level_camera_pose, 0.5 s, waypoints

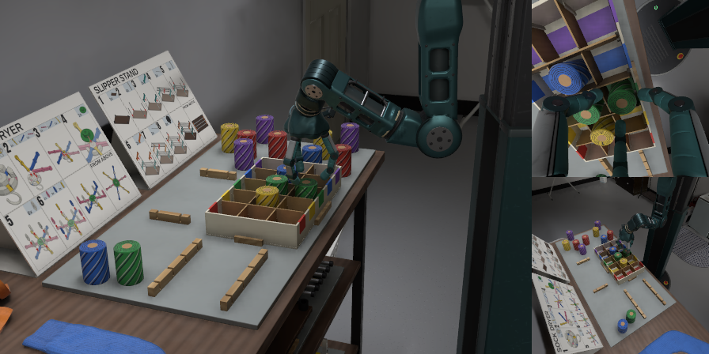R 76 619 1497, 0 100 0, 33 0 -94, 60, tips 0 -38 152, 33 19 153, -33 19 153. Base. Camera 729, -1 39 92, 100 2 0
R519655624500600500533500406060t500500500i500500500m500500500 B500500500

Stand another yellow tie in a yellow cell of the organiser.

R523646648500600500527500404060
